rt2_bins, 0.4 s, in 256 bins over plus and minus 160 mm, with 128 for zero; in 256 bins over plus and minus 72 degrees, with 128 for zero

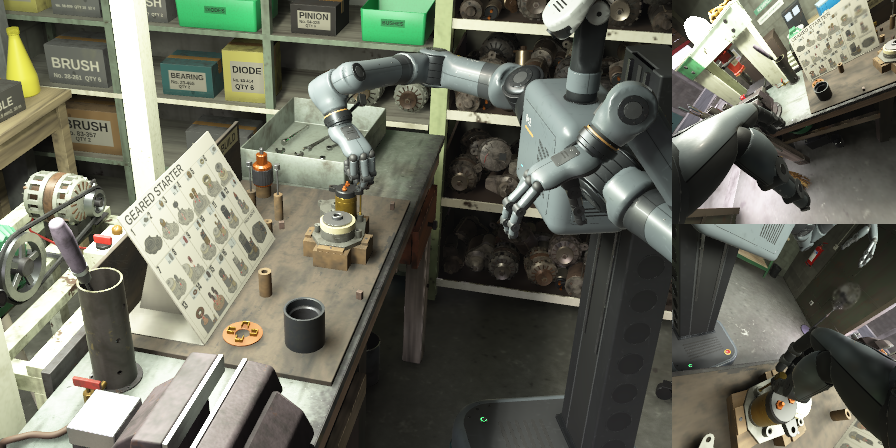R 481 -152 965, -2 3 -100, -44 90 4, 10, tips 17 34 124, 25 61 125, 6 60 125, -13 40 66. L 249 423 1175, -1 1 -100, -100 0 1, 96, tips 17 13 122, 29 -106 123, 6 -107 125, -18 -107 121. Base. Camera 677 1584 1848, -7 -87 -49, -100 8 -1

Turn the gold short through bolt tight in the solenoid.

0 127 129 128 128 127 61 255 129 137 125 127 123 126 128 123 126 128 128 126 128 128 128 128 128 128 0 128 128 128 128 128 128 128 128 128 128 128 128 128 128 128
